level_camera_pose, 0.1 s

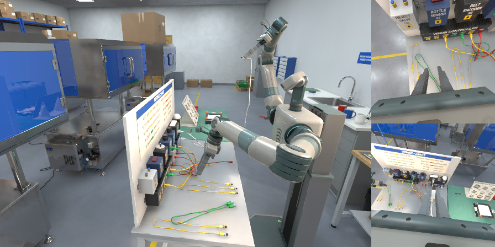R 391 51 1382, -70 71 9, 12 0 99, 15. L 70 565 851, -34 94 4, 12 0 99, 30. Base. Camera 1623, 0 35 94, 100 0 0
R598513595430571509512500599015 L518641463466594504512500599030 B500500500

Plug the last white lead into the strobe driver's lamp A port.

R598513595430571509512500599000
